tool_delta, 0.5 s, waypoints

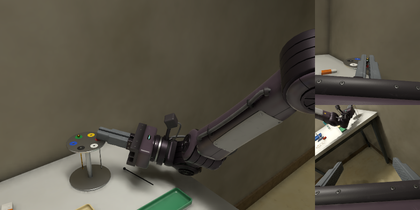R 525 348 854, -86 40 -32, -20 32 93, 110. L -127 341 583, -97 -23 11, 12 -2 99, 5. Camera 460, 0 42 91, 100 0 0

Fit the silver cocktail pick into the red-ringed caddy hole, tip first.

R500500500500500500500 L499499499500500500519
